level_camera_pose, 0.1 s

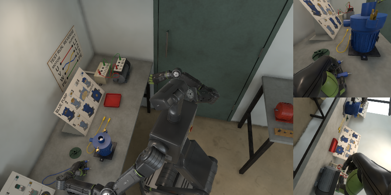R -5 1255 1139, -60 48 64, -73 0 -69, 8, tips 17 31 106, 18 64 108, 7 43 74, -10 41 66, -22 39 59. L -435 1423 494, 48 87 12, 24 0 -97, 0, tips 18 -37 105, 19 -60 107, 7 -44 64, -10 -41 57, -21 -40 52. Base. Camera 2220, -2 80 61, 100 3 0
R499814535440548564427500431008t500500500i500500500m500500500r500500500l500500500 L391856374548587512524500403000t500500500i500500500m500500500r500500500l500500500 B500500500

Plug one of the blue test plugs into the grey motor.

Rr500500499 L391853374549587512524500403000t502485491i503516491m500499498r499499499
